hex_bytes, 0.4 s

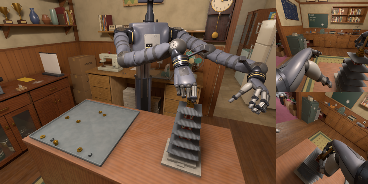R 210 263 481, 24 97 -3, -13 0 -99, 12, tips 17 27 106, 18 65 108, 6 44 68, -10 42 60, -21 40 54. L 420 286 490, -67 71 -21, -1 28 96, 96, tips 15 12 123, 21 -106 124, 4 -106 125, -13 -107 122, -28 -104 102. Base. Camera 580, -1 42 91, 100 1 0

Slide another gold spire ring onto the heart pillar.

7F37FD829800800800E80800800800800800800800800800800800800800800800800800800800800800000800800800800800800800800800800800800800800800800800800
